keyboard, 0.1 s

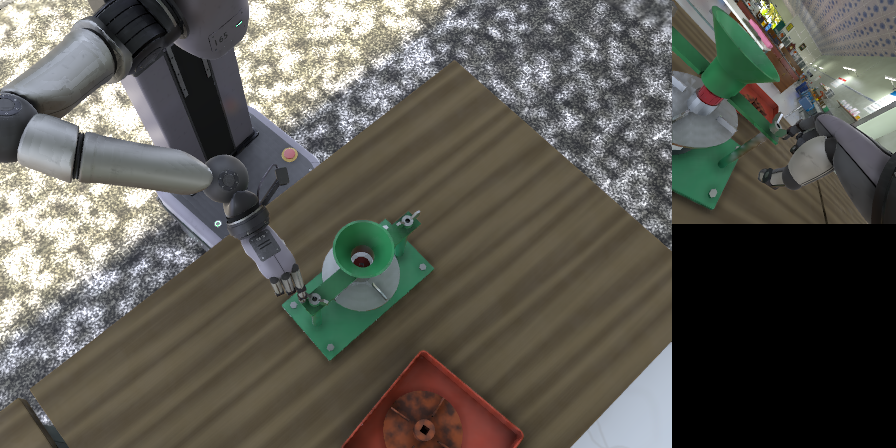R -70 982 296, 17 95 -26, 52 -31 -80, 32, tips 12 10 105, 13 73 105, 5 37 63, -8 34 56. Base. Camera 1139, 0 93 37, 100 0 0

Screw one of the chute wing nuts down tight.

> d11 w2 x2 index -1 -1 0
